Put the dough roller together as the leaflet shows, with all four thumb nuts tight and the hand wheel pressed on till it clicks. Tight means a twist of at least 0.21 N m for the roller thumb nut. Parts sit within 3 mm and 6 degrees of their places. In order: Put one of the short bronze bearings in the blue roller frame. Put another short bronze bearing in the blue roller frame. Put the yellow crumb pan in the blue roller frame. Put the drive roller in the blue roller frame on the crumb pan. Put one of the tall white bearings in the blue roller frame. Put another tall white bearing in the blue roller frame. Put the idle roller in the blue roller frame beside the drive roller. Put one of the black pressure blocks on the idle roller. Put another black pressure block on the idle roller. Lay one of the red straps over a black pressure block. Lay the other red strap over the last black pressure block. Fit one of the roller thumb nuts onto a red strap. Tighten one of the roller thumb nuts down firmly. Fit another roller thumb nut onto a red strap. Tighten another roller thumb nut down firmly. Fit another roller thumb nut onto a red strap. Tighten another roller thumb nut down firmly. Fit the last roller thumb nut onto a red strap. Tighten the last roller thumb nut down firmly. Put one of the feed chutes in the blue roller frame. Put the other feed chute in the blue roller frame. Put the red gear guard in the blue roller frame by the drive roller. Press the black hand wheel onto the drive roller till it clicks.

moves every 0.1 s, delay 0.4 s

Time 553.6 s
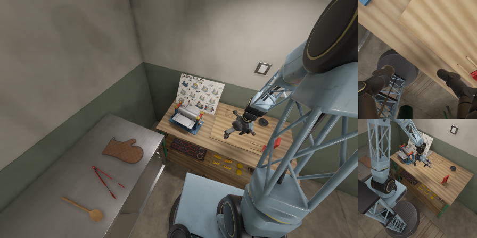C552 R598674355499600502597500525089t500440676i530624657m500552678r470623658e568511295 E517552

R566498496500485500500i500502498
R566499498500485499500
R566499498500484499500
R567500498500482499500
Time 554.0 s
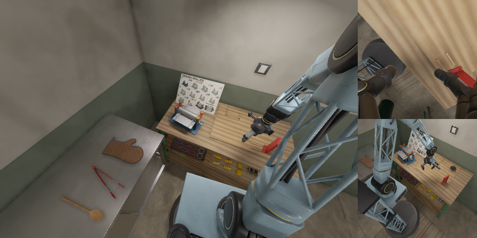C552 R624673351500600502589500545080t500445676i530623659m500548678r470624657e580513295 E517552

R564502498500483499500
R558504498500486499500
R546507499500490499500
R528512499500495499500
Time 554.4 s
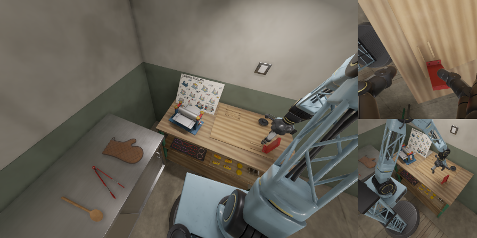C552 R652672349499600501576500565084t500445676i530623659m500552678r470624658e596517297 E517552

R513513499
R504510500
R501505500
hold
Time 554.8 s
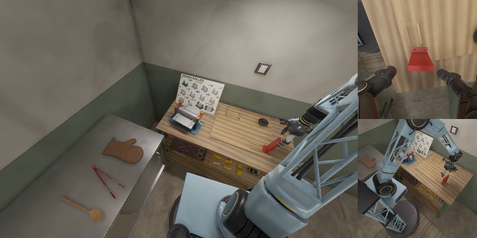C552 R674674349499600500562500579084t500445676i530623659m500552678r470624658e610524299 E517552

hold
R501506501500499500500
R502511501
R502516501501499501500
